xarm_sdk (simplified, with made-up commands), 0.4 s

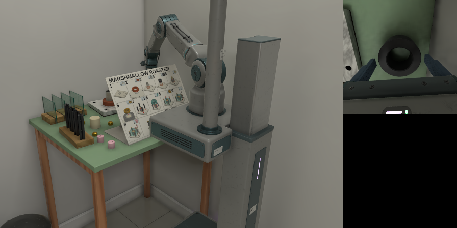R 669 -243 61, 0 0 -100, 0 -100 0, 110. Base. Camera -674 960 617, 65 -67 -37, -71 -70 2
arm.set_servo_cartesian([668.5, -243.4, 61.2, -179.9, -0.1, 0.0])
arm.set_gripper_position(850)
base.move(0.0, 0.0, 0.0)

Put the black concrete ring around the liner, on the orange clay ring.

arm.set_servo_cartesian([668.5, -243.2, 31.5, -179.9, -0.1, 0.0])
arm.set_gripper_position(849)
